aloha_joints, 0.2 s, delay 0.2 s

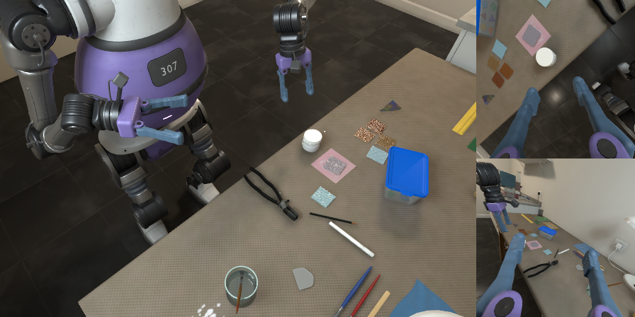R joints -6 15 0 144 -121 56 -26, 405 -126 293, 67 74 -7, 74 -67 1, 100. L joints 63 60 -70 129 62 -88 -144, 426 252 164, 30 -1 -95, -47 -87 -14, 60. Torso joints 236. Camera 871 -386 797, -47 43 -78, 68 74 0
[1.103, 1.046, -1.218, 2.246, 1.082, -1.534, -2.511, 0.60, -0.109, 0.264, -0.004, 2.511, -2.115, 0.979, -0.452, 1.00, 0.236]

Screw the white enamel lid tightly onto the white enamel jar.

[1.102, 1.051, -1.217, 2.255, 1.082, -1.534, -2.507, 0.60, -0.111, 0.264, -0.005, 2.511, -2.116, 0.978, -0.454, 1.00, 0.236]
